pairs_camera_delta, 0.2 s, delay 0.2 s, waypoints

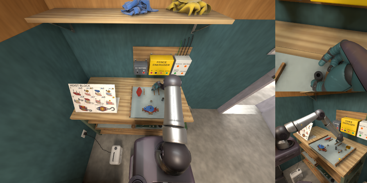R 179 -38 1074, -58 47 67, 10 -77 63, 19, tips 15 23 125, 15 71 126, 7 43 74, -10 40 66, -21 39 59. Base. Camera 864, 0 -63 -78

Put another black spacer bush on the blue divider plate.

position x=+0 y=+9 z=+12 rotation rx=+0.4 ry=-0.5 rz=-0.1 grip=-1 thumb thumb_x=+0 thumb_y=+0 thumb_z=+0 index index_x=+0 index_y=+1 index_z=+0 middle middle_x=+0 middle_y=+0 middle_z=+0 ring ring_x=+0 ring_y=+0 ring_z=+0 little little_x=+0 little_y=+0 little_z=+0 | base forward=+0 left=+0 turn_left=+0.0
